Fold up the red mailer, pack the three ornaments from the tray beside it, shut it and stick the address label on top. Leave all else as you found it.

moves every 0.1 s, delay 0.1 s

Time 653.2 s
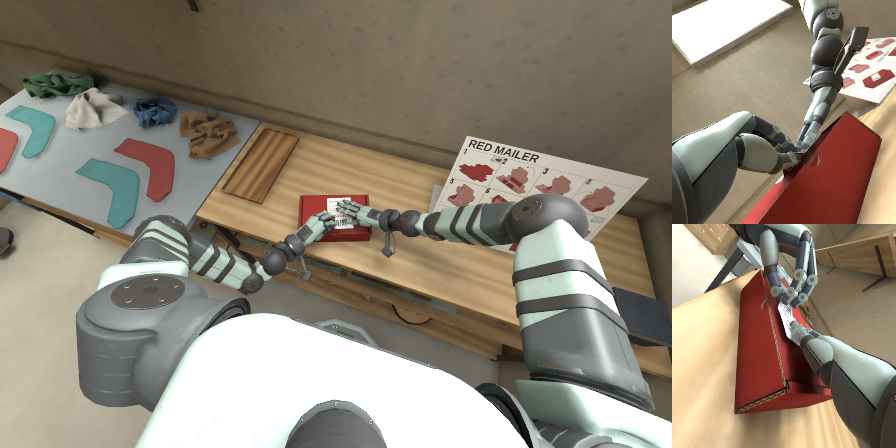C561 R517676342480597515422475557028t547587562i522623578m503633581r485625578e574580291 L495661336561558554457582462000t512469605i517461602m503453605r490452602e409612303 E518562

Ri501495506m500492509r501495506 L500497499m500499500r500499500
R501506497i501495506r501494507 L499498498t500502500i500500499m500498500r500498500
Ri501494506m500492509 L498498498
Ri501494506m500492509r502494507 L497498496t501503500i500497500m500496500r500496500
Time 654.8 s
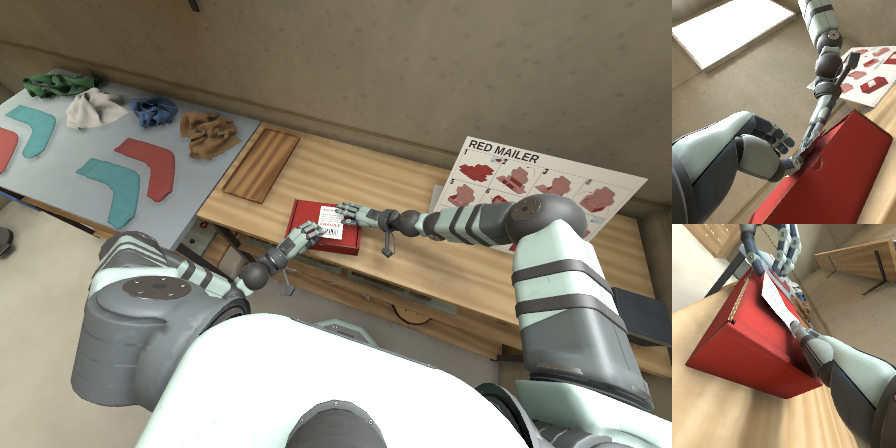C561 R516675342479597515421474555026t547587562i523621580m506631583r483617587e574580292 L484660326561557554457582462014t514474604i517448605m503447605r490447602e399611294 E518562

Ri497494506m493488512r501500499
Ri497492508m493488512r502501499
Ri498492508r502502498 L501500501t499500500
Rm493487513r502503497 L501500501
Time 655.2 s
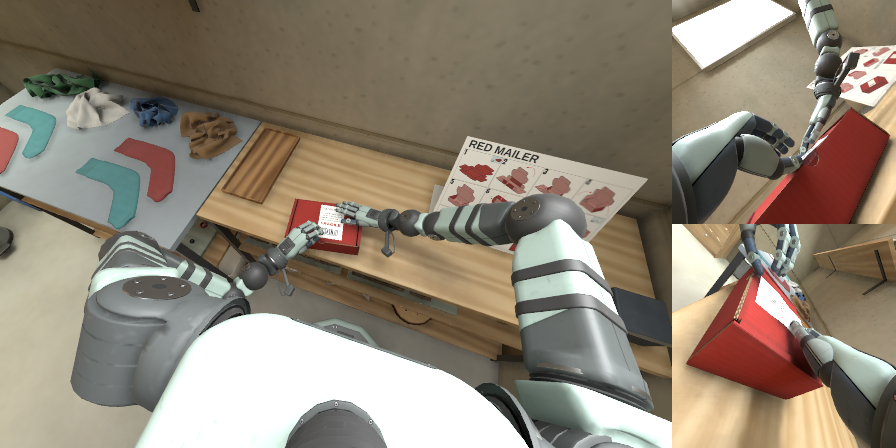C561 R516675342479597515421474555026t547587562i521621580m504631583r484619585e574580292 L484660326561557554457582462014t513474605i517448605m503447605r490447602e399611294 E518562

Ri499492508m494486513r502502498 L501500501
Ri499492509r502503497
Rm494486513r500501498
Ri500493508m494486513
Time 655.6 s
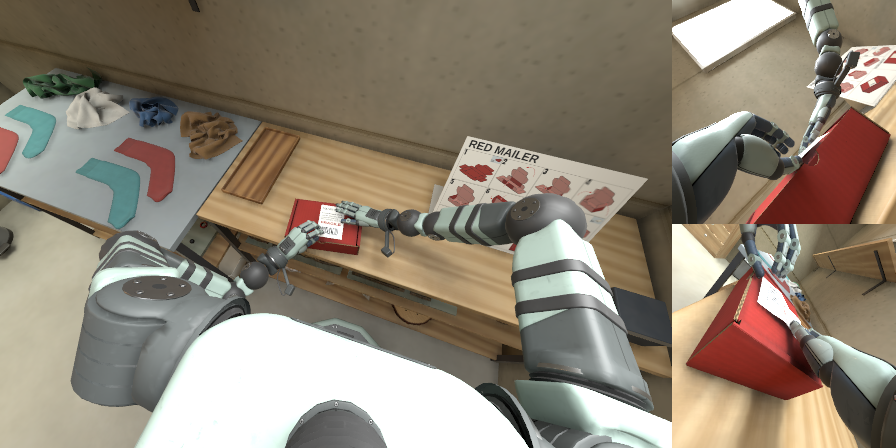C561 R516675342479597515421474555025t547587562i521621581m504630584r486622582e574580292 L484660326561557555457582462014t513474605i517448605m503447605r490447602e399611294 E518562

Rm494486513
Rm494485514
Ri500493507
Ri501493507r500500501
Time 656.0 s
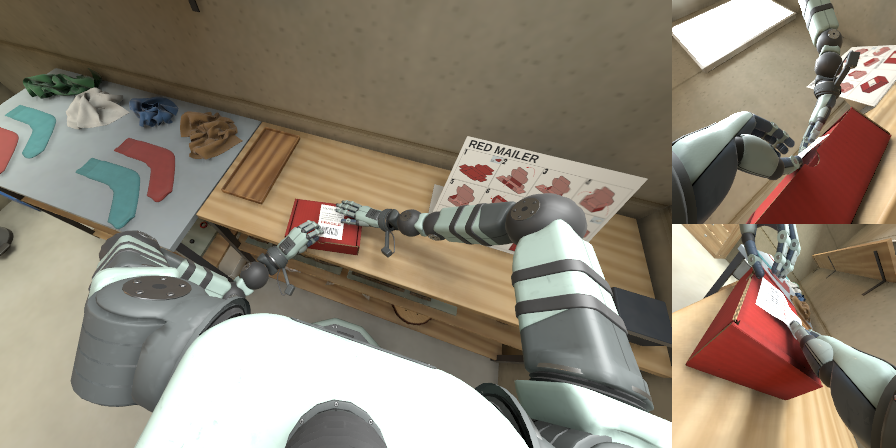C561 R516675342479597516421474555025t547587562i521621581m504630584r485621581e574580292 L484660326561557555457582462014t513474605i517448605m503447605r490447602e399611294 E518562

Rm493484514
Ri501493507
Rm493484514 L499499501500501501500t500499500i500501500m500501500r500501500
R506505498 L493495505500507502500
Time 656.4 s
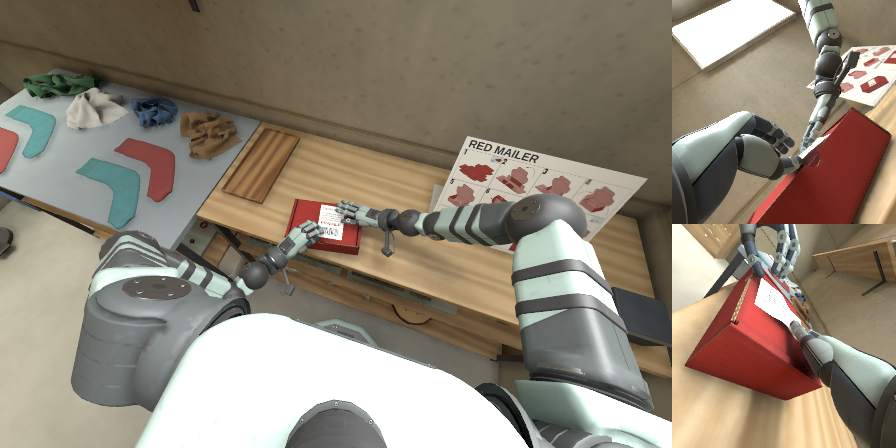C561 R516675342479596516421474555025t547587562i522620582m504629585r485621582e574580292 L484660326561557554457582462014t513474605i517448605m503447605r490447602e399611294 E518562

R506501498m493484514r500500499 L486491509499514504500
R506497499 L482489512498518505500
R505495499 L481490511498519505500
R505493498i500498503 L482494510498519504500
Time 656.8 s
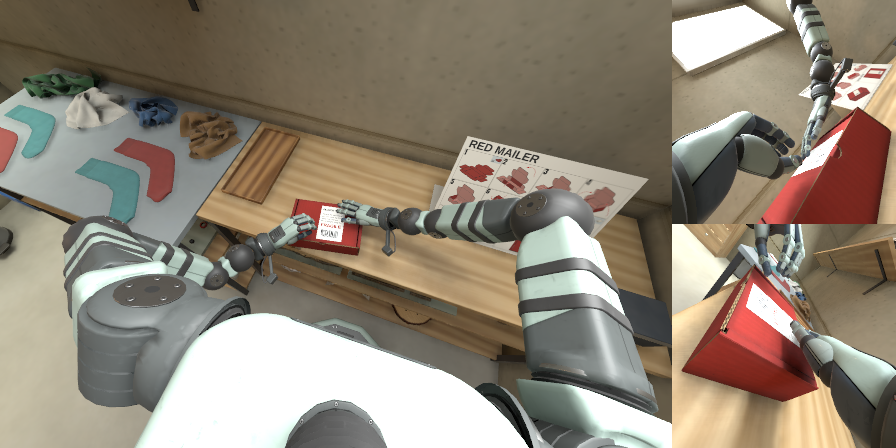C561 R517673341480597514421476556020t547587562i523616586m500625590r485621582e574577291 L478657330567562541446579470012t513473605i517449605m503448605r490448602e393600295 E518562

R503492497i500501500m497488509 L481499511498518505500
R500492495498502498500i500505495m498493505r500500501 L481501511499518505500
R496492492499503499500i500503496 L481501512499518505500
R492494489499504499500i500503496m499501499 L482501511499519505500
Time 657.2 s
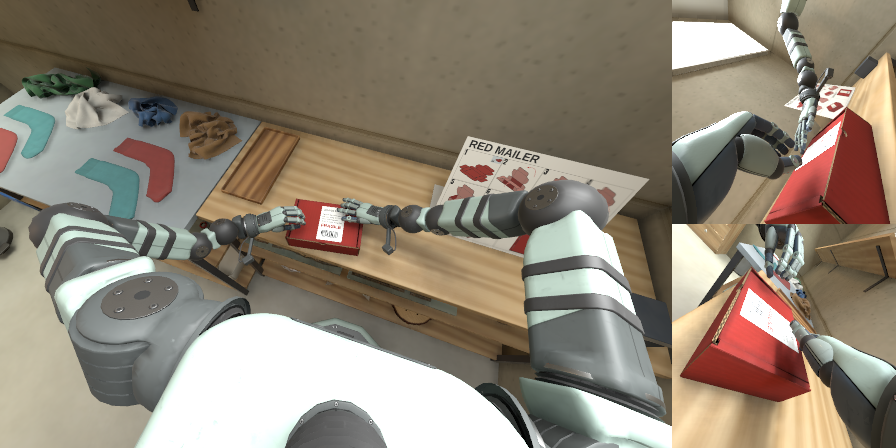C561 R517670340483598513421478558017t547587562i523617586m497616597r485622582e574573291 L470657334571567521435574485012t513473605i517449605m503448605r490448602e389590296 E518562

R490496487500505500500i500503496m505508494 L482501511498518505500
R489498486500506500500m506512490e500500500 L482501511498518505500
R489498486500506500500m506509492r500500499 L483502511499517505500
R488499486500505500500m503506494 L488507508499513504500
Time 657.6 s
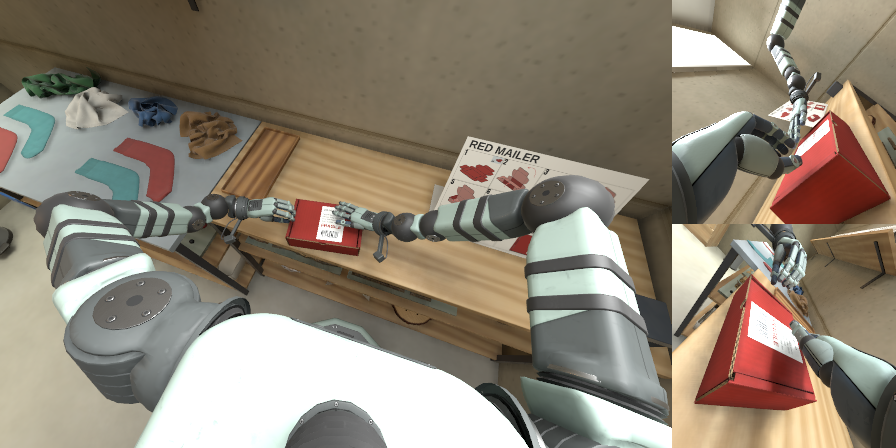C561 R512668335484598514426479564021t547587562i522617585m501625590r485621582e574570291 L462657339569572500428569501012t513473605i517449605m503448605r490448602e391588300 E518562

R489499487500505500500 L493512504499509503500
R493499491 L497510500
hold
hold
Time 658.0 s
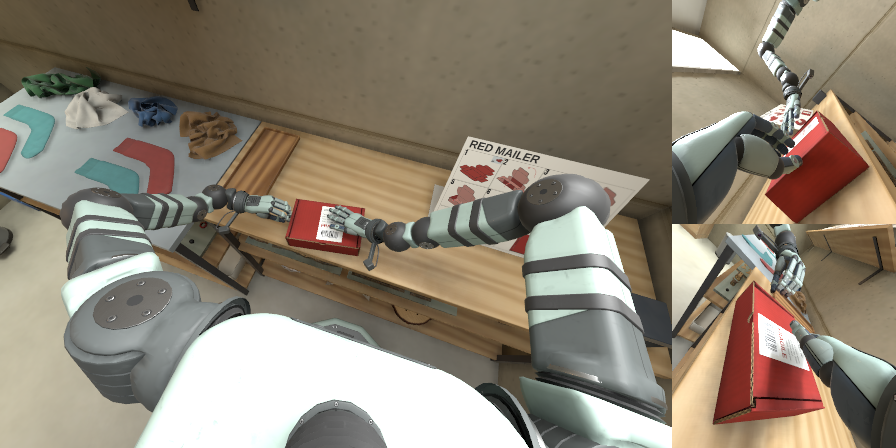C561 R508668331485598515430479568023t547587562i522618585m503628586r485621581e573570292 L459661340566575492426567509012t513473605i517449605m503448605r490448602e396591303 E518562

Rr500500501
L501499499
hold
hold
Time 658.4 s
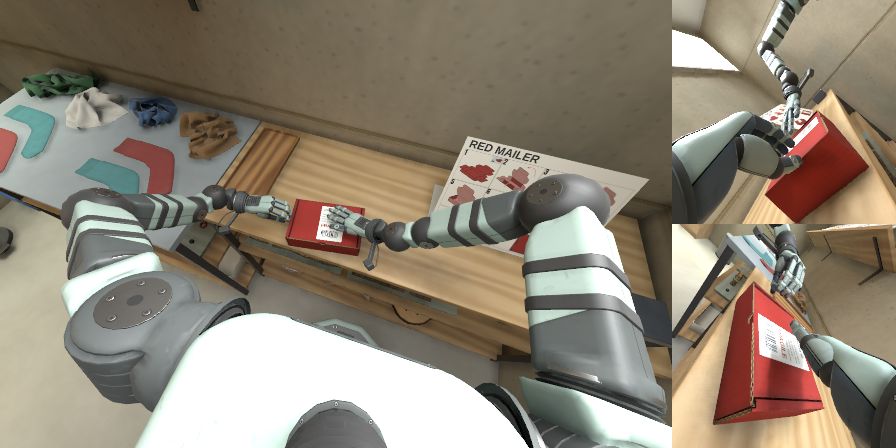C561 R508668331485598515429479568023t547587562i522618585m503629586r485622582e573570292 L459661340566575492426567508012t513473605i517449605m503448605r490448602e396591303 E518562

L500498498
Rr500500499
L501498498
L501499498
hold
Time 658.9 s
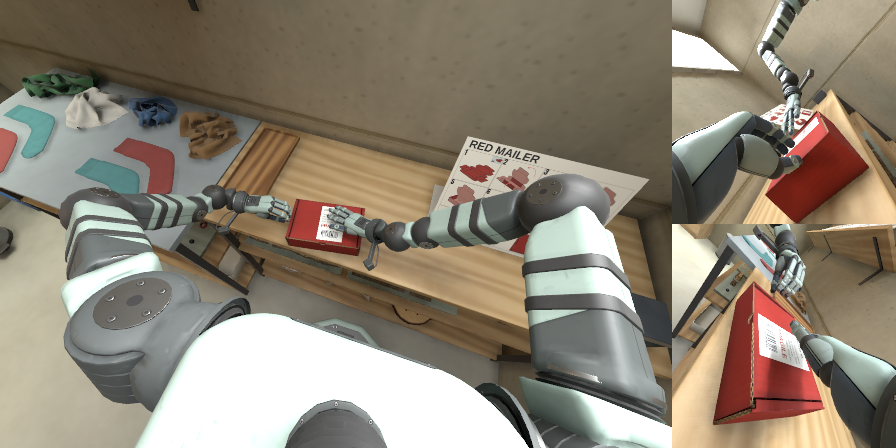C561 R508668331485598515429479568023t547587562i522618585m503629586r485621582e573570292 L459661340566575492426567508012t513473605i517449605m503448605r490448602e396591303 E518562

L502503499500501500500
L504509499500502500500
R501502498r500500501 L504512500
R501508497500501500500 L502512500500501500500
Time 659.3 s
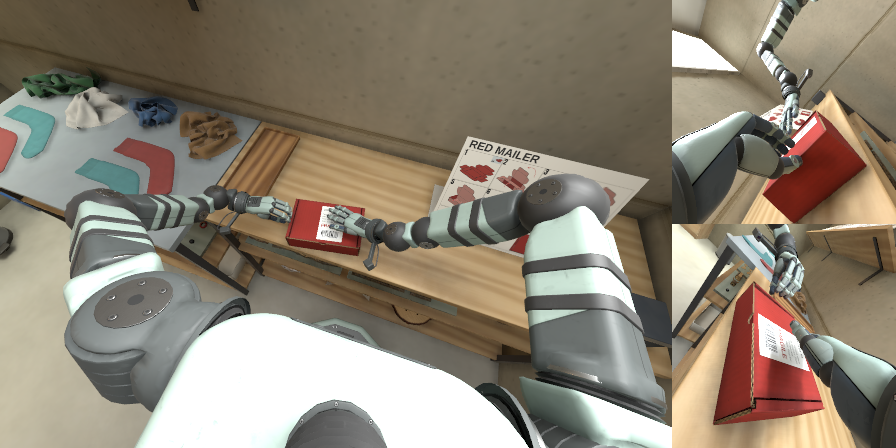C561 R508668331485598515429479568023t547587562i522618585m503629586r485621581e573570292 L459663340566575491426567509012t513473605i517449605m503448605r490448602e397593304 E518562

R502512495 L501511500
R502513495500501500500 L499512499
R502513496 L499513499500500501500
R502514497500501500500 Lm500505500
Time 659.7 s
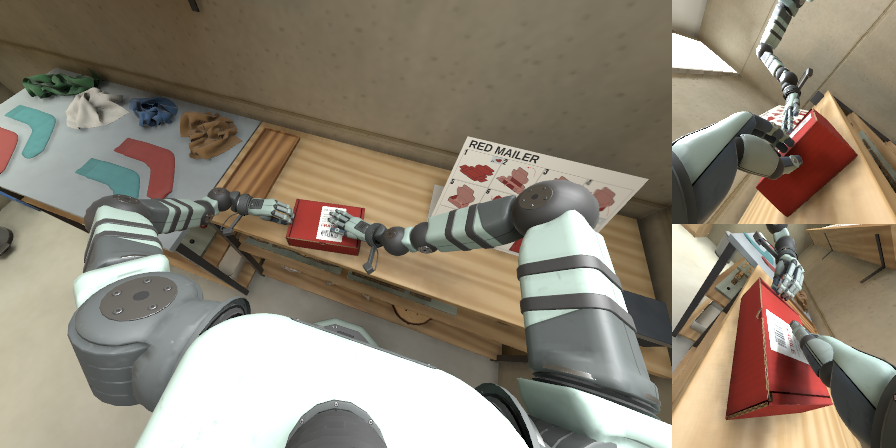C561 R509672330485598515430479568023t547587562i522618585m503629586r485621582e573574293 L459666342567574491427568511015t513473605i518446606m503444605r490448602e400598305 E518562

R502512498 Li500505499m500507500
Ri500501498r500499500 Lm500509500r500501500
Ri500501499m501497504r500499501 Li500507498m500510500
Rr500498502 Li500508498m500511499r500502500
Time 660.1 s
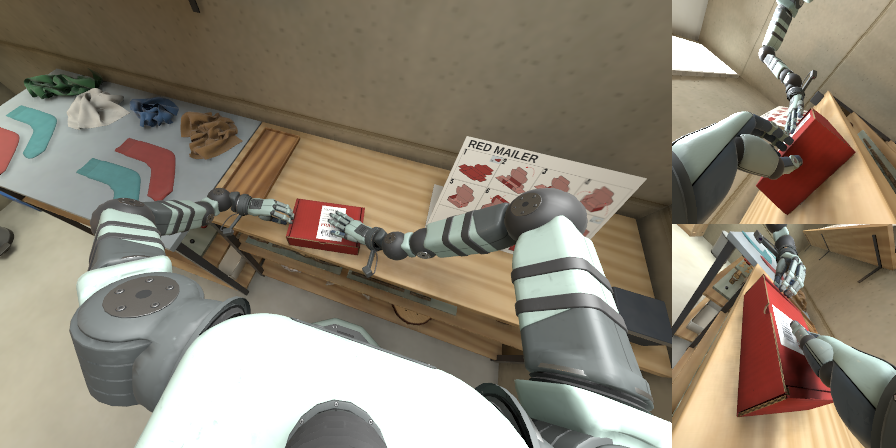C561 R509675330483597517431476569026t547587562i522621581m503632582r485623580e573578293 L458667342567573492428568512017t513473605i518444606m503442606r490447602e400599305 E518562

Ri501500499m501496505r500499502 Li500508498m501512499
Rm501494507r500498503 Li500509498m501513498
R501504497r500497504 Lm501513498
R500504488i500499500m500493508 Li499509497m500514497
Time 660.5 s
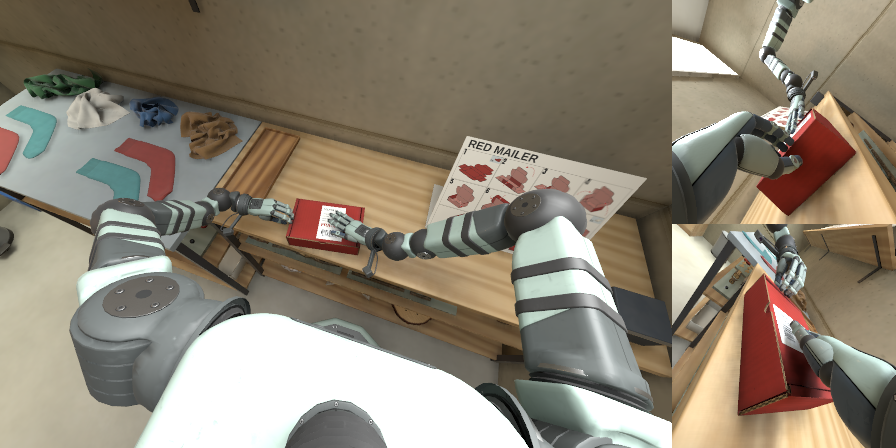C561 R509675330483597517431476569027t547587562i523622580m504632581r485624579e573578293 L459667343568573492428568512016t513473605i518446606m504444607r490449602e400599305 E518562

R498505479i500499500 Lm500513496
R497505473i500498500m501493508r500496504 Li499510497r499499500
R498505472i501499499m502492509r501496504 Lm500514495
R498505472i501500498r501495505
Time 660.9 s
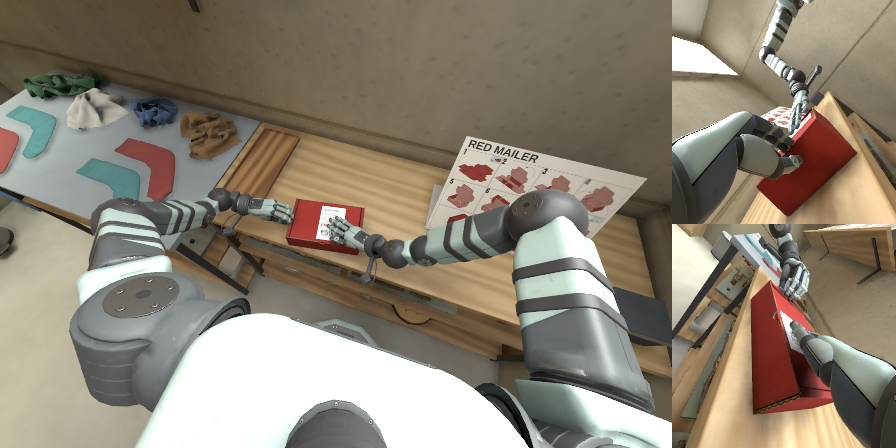C561 R507675324483597517432476569027t547587562i522622580m502631582r484623580e573578293 L459667342568573492428568512014t513473605i518447605m504446607r490449602e400599305 E518562

R500504473i501500498m503491510 Li500510497m500514494
R508504479i501500501r502496505e510503496 Lm500514494
R516504489i500500501m503490510r502496505e513501495 Lm500514494r501500500
R516505504i500501501m502490510r501495505e506497498 Li499510497m501514494
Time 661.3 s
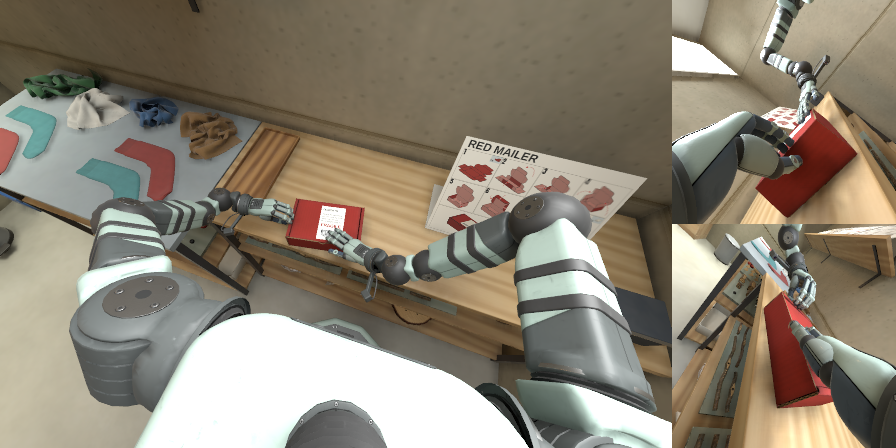C561 R508675315484597517432476569026t547587562i523621578m504631584r485622581e576579292 L459667342568573491428568512013t513473605i518448605m503447606r489448602e400599305 E518562

R512505516498500498500i499499502m500490510 Lm501515494
R510505524m498490510
R508505527r498496505
R506506527r497497504
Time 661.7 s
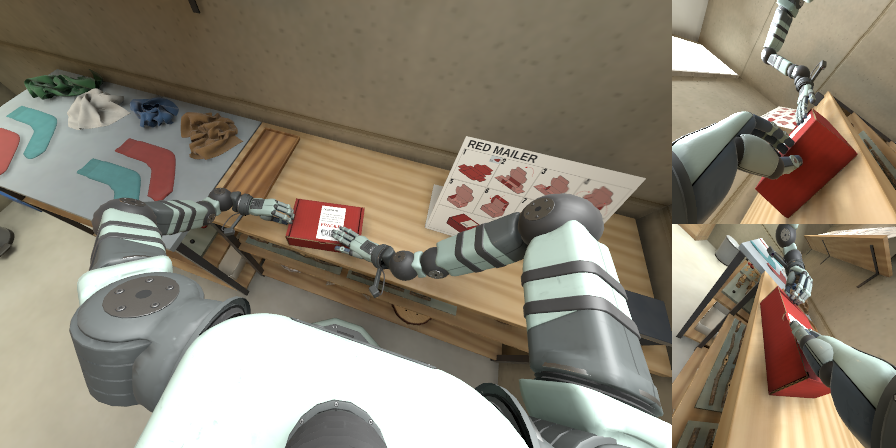C561 R512676320483597518431476568025t547587562i522621581m510629585r488621582e577578292 L459667343568573492428568512013t513473605i517448605m503447605r490448602e400600306 E518562

R505506527m494490510r497496505 Li500509498
R504506527m493490510r497496504
R500506525r497496504
R491507518m492490510r497496504 Lm501515494
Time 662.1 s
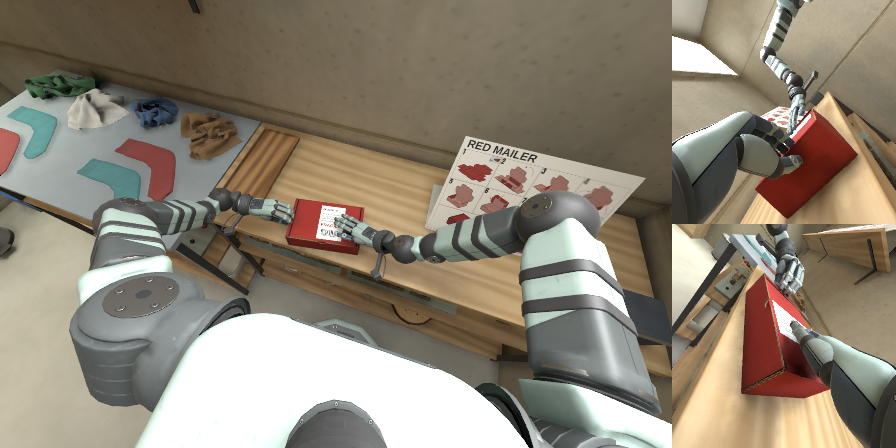C561 R513675330482597518431475568025t547587562i522621581m510629585r487621582e575578292 L459667343567573492428568512012t513473605i518449605m503448605r490448602e400600306 E518562

R482507510m492490510r497497504
R477507504m492490510
R476507499m495490510
R481507489m498490510r501494506
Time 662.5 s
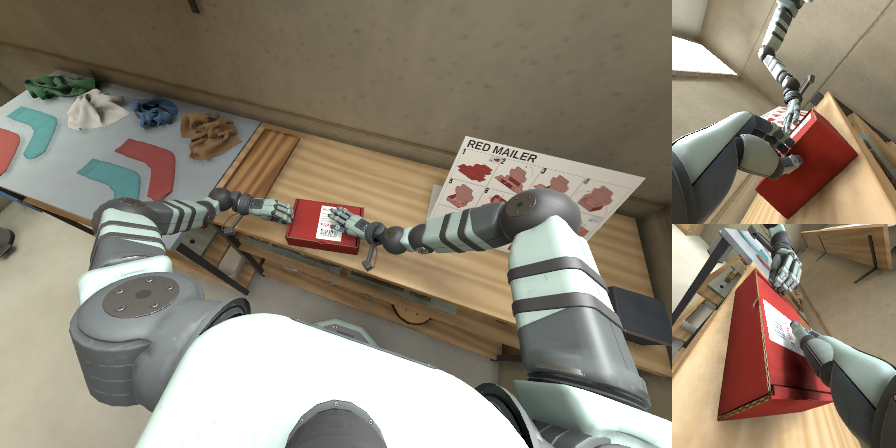C561 R507675335482597519432474568025t547587562i522621581m500629585r483621583e570578294 L459667343567573491428568512012t513473605i518449605m503448605r490448602e400599306 E518562

R488507479m502490510r502493507e496500501
R492507472m506491510r502497503
R495507470m507491510r503496504
R497507470m508490510r503497503 Li499508497
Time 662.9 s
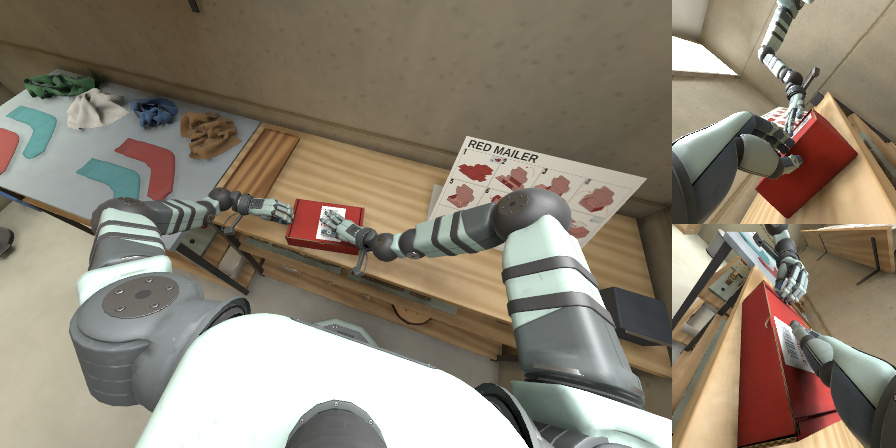C561 R502675329483597519433475569025t547587562i522621581m495629585r481621583e568579294 L459666342568573491428568512012t513473605i518449605m503448606r490448602e400599306 E518562

R497506471m508490510r503497502 Lm501515493
R497506472m507490510r504498502
R497506475m507490510r504498502
R498506483m505490511r504496504
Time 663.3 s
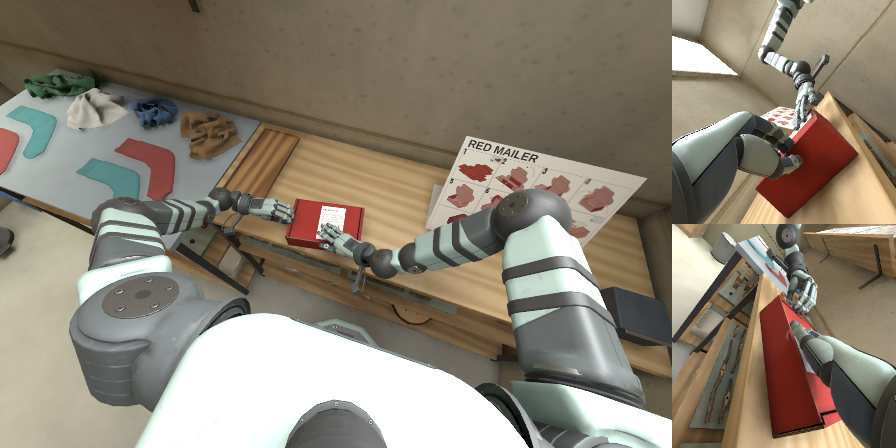C561 R500675319483597518432476569025t547587562i522621581m500629585r484621582e569579294 L459666342568573491428568512012t513473605i517449605m504448605r490448602e400599306 E518562

Rm506489511r503496504
R500505495m506489511 Lm499515493
Li500507498
Rm507489511r501496504 L499500501500500500500
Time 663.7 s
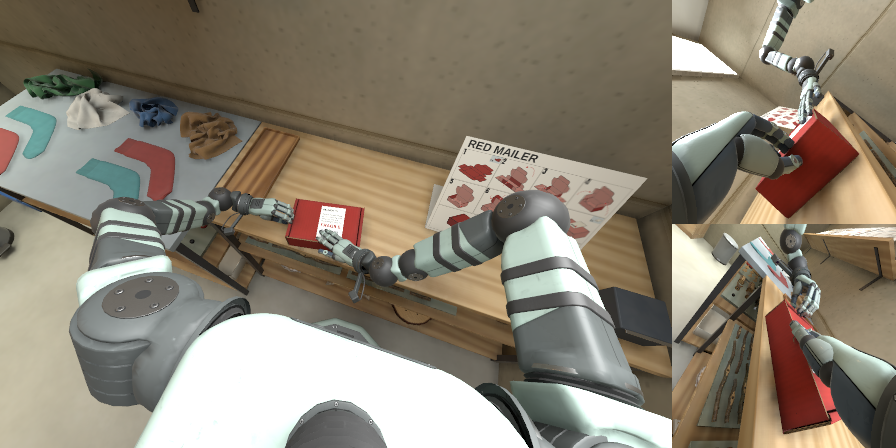C561 R499675315483597518432476570025t547587562i522621581m501629585r486621582e569580294 L459666342568573491428568512012t513473605i517449605m504448605r490448602e400599305 E518562

Rm507490510
L499502502
Rm505488511r499496504 Li499502500m502510495
Rm504488511r498497504 Li499501500
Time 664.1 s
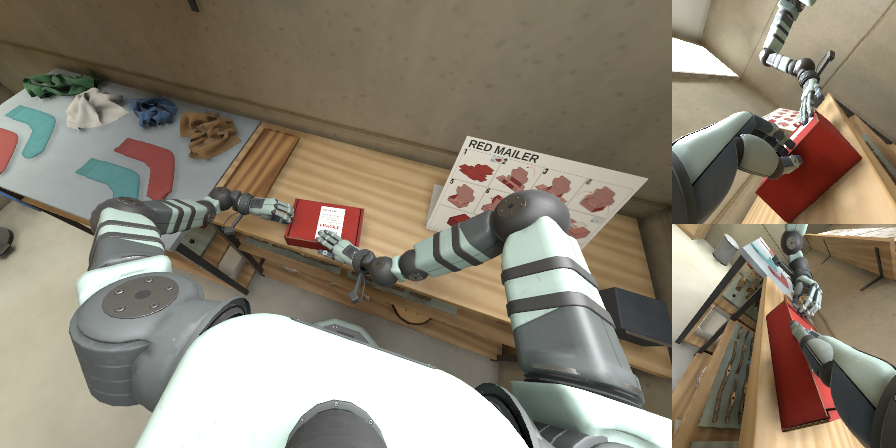C561 R499675315483597518432476569025t547587562i522621581m504630585r488621582e569580293 L460666342568572491429569513008t513473605i518453604m502452604r490448602e400599305 E518562

L500500499500500500500m501509495
Rr497496505 Li500500501m500508496
Rr497498503 Li500499501m500506496
Li500498501m500505497
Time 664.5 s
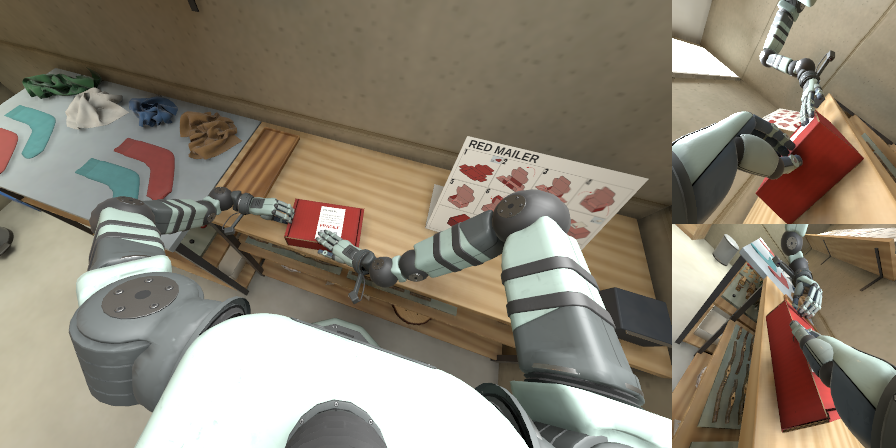C561 R499675314483597518432476569025t547587562i522621581m505629585r487621583e569580293 L460665341569572491429569513007t513473605i517453604m503454604r490448602e400599305 E518562

Rm503489510r497498502 Li500497500m500504497
Rr498495505 L500499499500500500500i501497500m500503498
Rr498494506 Li501497500m500502498
Rm503489510r497499501 Lm500501499
